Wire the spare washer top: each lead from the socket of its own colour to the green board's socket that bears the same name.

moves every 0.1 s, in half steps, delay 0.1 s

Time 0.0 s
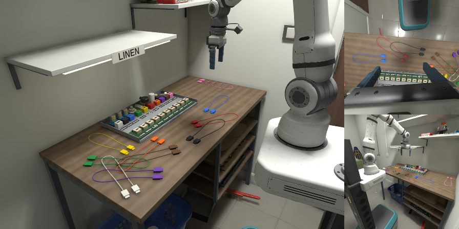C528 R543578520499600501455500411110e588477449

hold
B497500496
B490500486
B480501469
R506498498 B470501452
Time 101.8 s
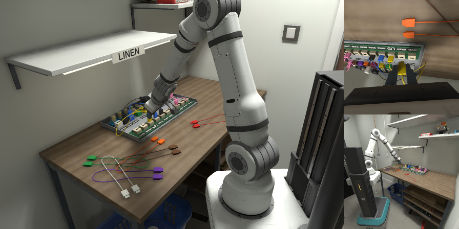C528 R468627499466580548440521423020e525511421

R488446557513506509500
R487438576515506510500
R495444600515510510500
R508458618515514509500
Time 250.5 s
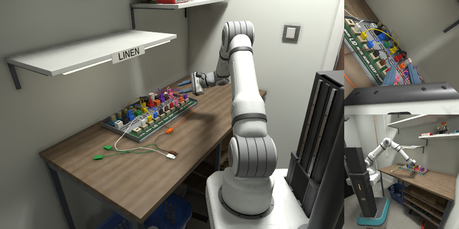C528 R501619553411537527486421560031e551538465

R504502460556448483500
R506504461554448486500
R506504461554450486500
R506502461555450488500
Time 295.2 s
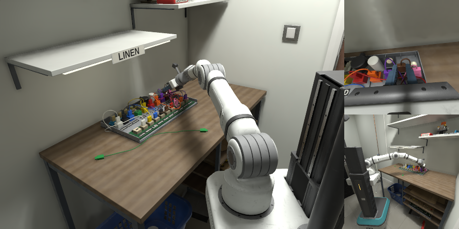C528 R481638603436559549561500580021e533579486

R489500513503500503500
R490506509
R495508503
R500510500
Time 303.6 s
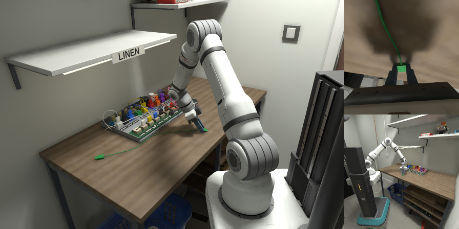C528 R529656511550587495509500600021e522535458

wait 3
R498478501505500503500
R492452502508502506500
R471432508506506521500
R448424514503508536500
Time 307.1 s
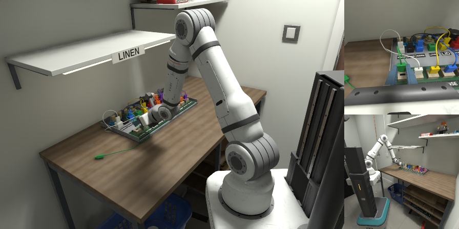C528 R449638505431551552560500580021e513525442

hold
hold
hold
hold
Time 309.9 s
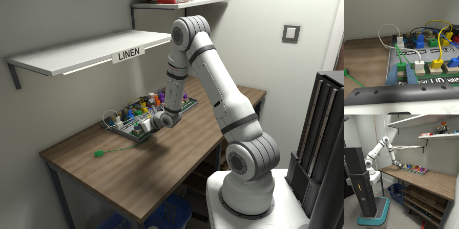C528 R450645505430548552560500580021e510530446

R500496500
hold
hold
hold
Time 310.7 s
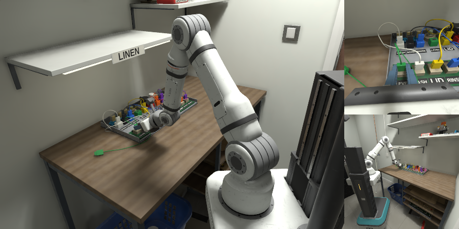C528 R450645505431550552560500580021e510529446

hold
hold
hold
hold
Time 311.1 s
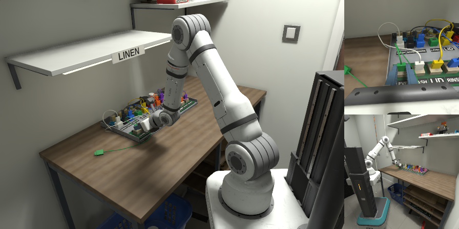C528 R450645505431551552560500580021e510529446

hold
hold
hold
hold
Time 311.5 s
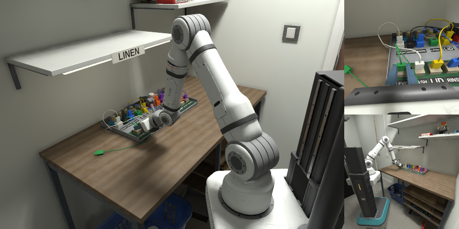C528 R450645505431551552560500580021e510529446

hold
hold
hold
hold
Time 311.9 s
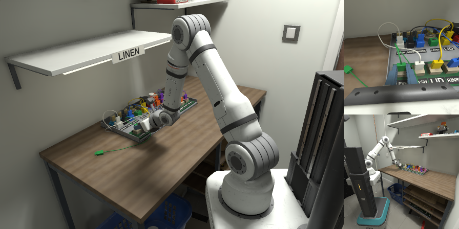C528 R450645505431551552560500580021e510529446

R499496498501500502510
hold
R501498498
hold
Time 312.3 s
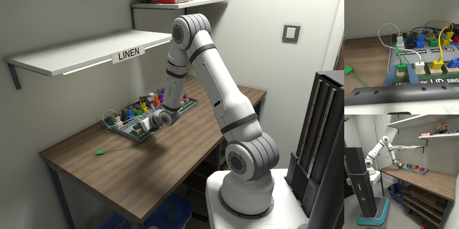C528 R450644505431550552560500580031e510529445

hold
R511490493
R525476483500502500500
R537452474502504499500
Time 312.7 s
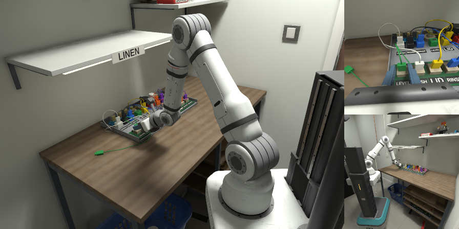C528 R451643504431550552560500580031e512527444

R543432466504504501500
R518422458512490499500
R479422452525474493500
R452440451536458486500
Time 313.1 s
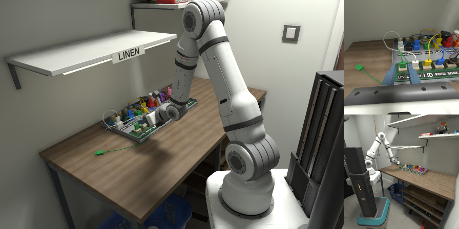C528 R457628496429547553557494582031e520516431

R447464454542450479500
R452482459547446473500
R456490460549446473500
R461492463550446477500
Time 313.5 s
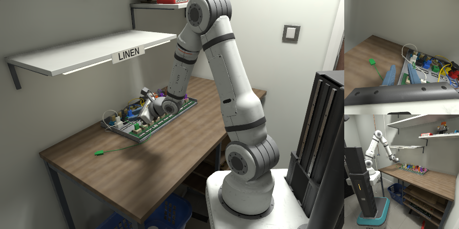C528 R446621486420545539520459589031e520514426

R464494466550448478500
R466496466550448478500
R468496465552448478500
R470498466553448480500
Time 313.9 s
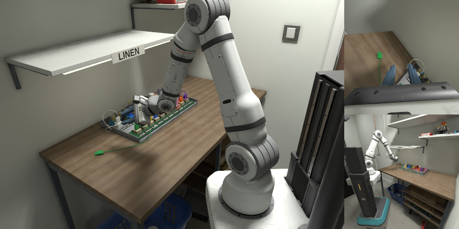C528 R438620478415547524479428566031e519514425

R471500468552446484500
R472502466552446484500
R476504465552446486500
R480506464552446486500
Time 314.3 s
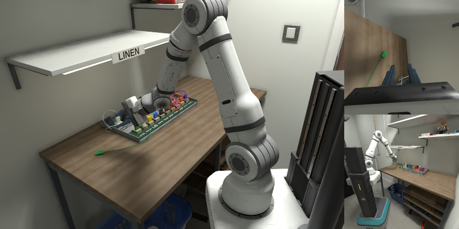C528 R432620471415552510451415520031e517514425

R482510463551446489500
R488514464551444489500
R496520462551444489500
R501526465549444489500
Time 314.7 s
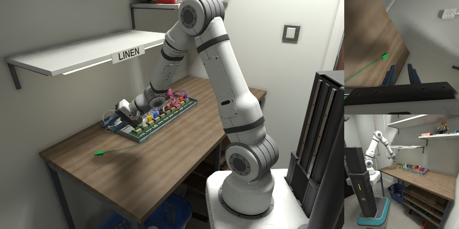C528 R429623463419558497446423465031e515515424

R504532470549442489500
R504538482549442491500
R497540495548442494500
R480534509548442495500
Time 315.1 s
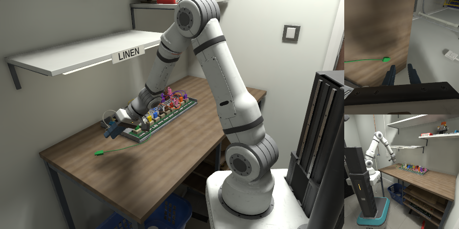C528 R429630458427567487467449421031e511518427

R466526521549442499500
R458520530550444501500
R454516537550446503500
R451520540543452505500
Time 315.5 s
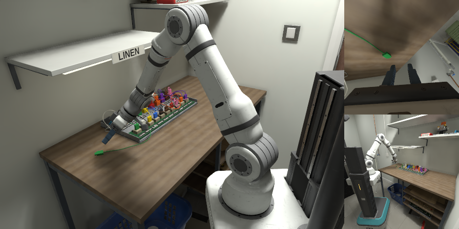C528 R423635462433573484501479402031e506522430

R448530539534462503500
R462538529519478501500
R481540513506492498500
R497528503499500498500
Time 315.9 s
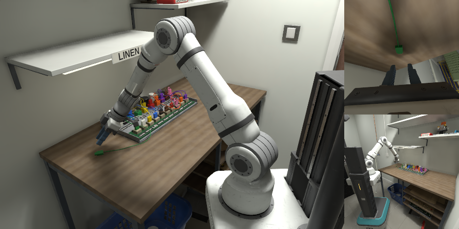C528 R412643470437576483530504405031e496532437

hold
hold
hold
R502520501496498499500
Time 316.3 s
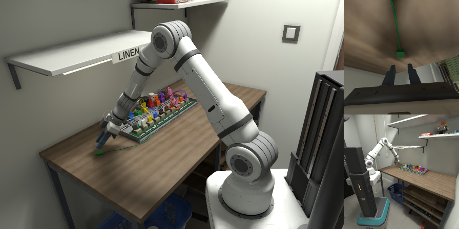C528 R412645470437576483529503404031e496532437

R503540503495498497500
R503548503495498497500
R500540500
R500524500
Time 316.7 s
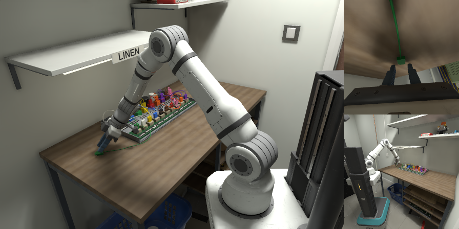C528 R413653470439577480531500405031e492538442

hold
hold
R502498499500500500469
hold
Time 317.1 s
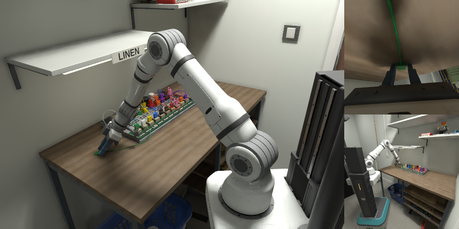C528 R412655470439577480531500405031e492539442

hold
hold
hold
hold
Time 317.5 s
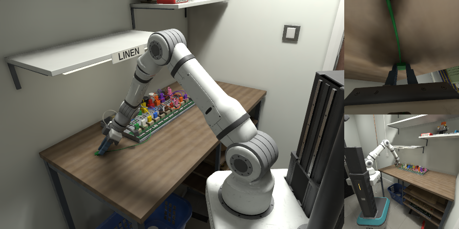C528 R413655470439577480531500405021e492539442

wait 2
R500478500502500501500
R505454503503502505500
R523434508502508506500
R542426518497518503500
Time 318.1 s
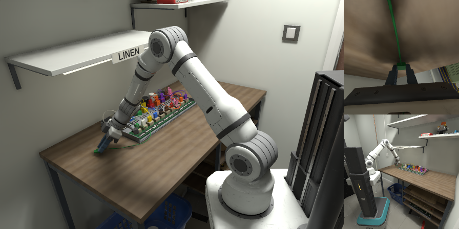C528 R414649471437575482530502404021e497533439

R555424529485538500500
R560430538475558498500
R554440548468566498500
R547452554469566500500
